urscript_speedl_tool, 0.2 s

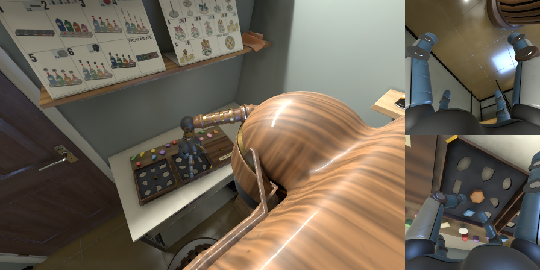R -72 778 537, 0 100 0, -100 0 -9, 46, tips 0 -33 179, 143 0 160, 0 33 179, -141 0 162. L -458 591 -491, 0 100 0, 68 0 73, 195, tips 0 110 179, 110 0 179, 0 -110 179, -110 0 179. Base. Head -47 47. Camera 855, 0 73 68, 100 0 0

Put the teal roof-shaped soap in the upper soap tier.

speedl(in_tool([-0.128, -0.009, -0.014, 0.01, -0.03, 1.71]), a=5) # right
rq_move(194) # right
set_thumb([0.000, 0.000, 0.000]) # right
set_index([0.000, 0.000, 0.000]) # right
set_middle([0.000, 0.000, 0.000]) # right
set_ring([-0.008, 0.000, -0.008]) # right
speedl(in_tool([0.000, 0.000, 0.000, 0.00, 0.00, 0.00]), a=5) # left
rq_move(0) # left
set_thumb([0.000, 0.000, 0.000]) # left
set_index([0.000, 0.000, 0.000]) # left
set_middle([0.000, 0.000, 0.000]) # left
set_ring([0.000, 0.000, 0.000]) # left
set_base([0.000, 0.000, 0.00])
set_head([0.00, 0.00])
